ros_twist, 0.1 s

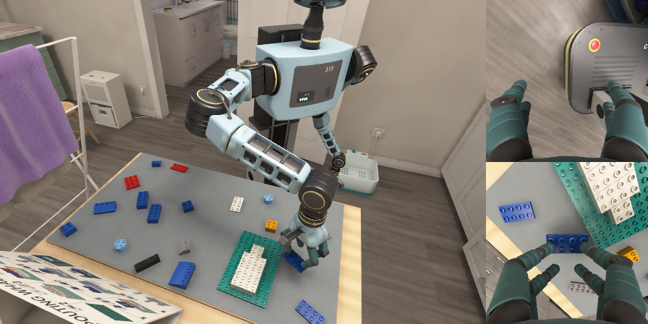R 516 -298 908, 1 1 -100, -98 -21 -1, 35, tips 19 -25 131, 19 26 131, -19 19 129, -19 -20 130. L 59 268 469, 0 -18 -98, 0 -98 18, 112, tips 19 66 131, 19 -66 131, -19 -66 131, -19 66 131. Base. Camera 785 -611 1499, -70 36 -62, 44 90 3

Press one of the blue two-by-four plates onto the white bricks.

right_twist: {linear: {x: -0.109, y: -0.184, z: 0.030}, angular: {x: 0.03, y: 0.03, z: 1.05}}
right_gripper: {position: 0.020}
right_thumb: {thumb_x: 0.000, thumb_y: 0.000, thumb_z: 0.000}
right_index: {index_x: 0.000, index_y: 0.000, index_z: 0.000}
right_middle: {middle_x: 0.000, middle_y: 0.000, middle_z: 0.000}
right_ring: {ring_x: 0.000, ring_y: 0.010, ring_z: 0.000}
left_twist: {linear: {x: -0.001, y: -0.003, z: 0.002}, angular: {x: 0.00, y: 0.00, z: 0.00}}
left_gripper: {position: 0.112}
left_thumb: {thumb_x: 0.000, thumb_y: 0.000, thumb_z: 0.000}
left_index: {index_x: 0.000, index_y: 0.000, index_z: 0.000}
left_middle: {middle_x: 0.000, middle_y: 0.000, middle_z: 0.000}
left_ring: {ring_x: 0.000, ring_y: 0.000, ring_z: 0.000}
cmd_vel: {linear: {x: 0.000, y: 0.000}, angular: {z: 0.00}}
